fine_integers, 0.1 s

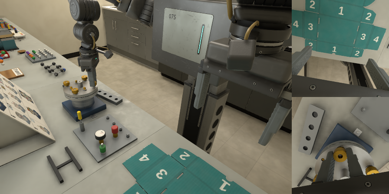R 406 -240 142, 0 0 -100, 64 77 0, 24. L 423 346 323, 0 0 -100, 0 -100 0, 110. Base. Camera 696 438 517, -56 -63 -53, -76 65 3
40584,-24025,14220,10716,29519,-10,2438,42347,34561,32339,31413,11,6,11000,0,0,0

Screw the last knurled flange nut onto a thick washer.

40617,-23993,14115,18550,25343,-16,40,42386,34551,32336,31414,11,3,11000,2,0,3
